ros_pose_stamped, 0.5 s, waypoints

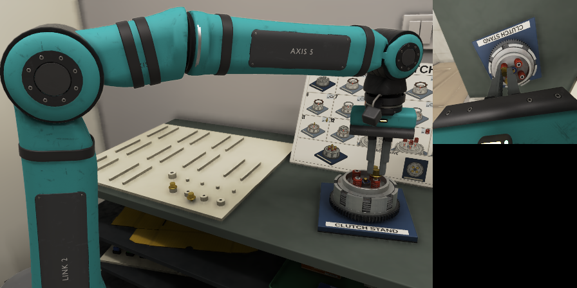R 445 -489 974, 0 0 -100, 3 100 0, 11. Camera -292 -443 1312, 86 35 -37, 35 -94 -6
pose: {position: {x: 0.4446, y: -0.4890, z: 0.9741}, orientation: {x: 0.017, y: 1.000, z: 0.002, w: 0.001}}
gripper: {position: 0.0108}

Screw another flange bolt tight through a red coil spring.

pose: {position: {x: 0.4444, y: -0.4890, z: 0.9686}, orientation: {x: 0.017, y: 1.000, z: 0.002, w: 0.001}}
gripper: {position: 0.0000}
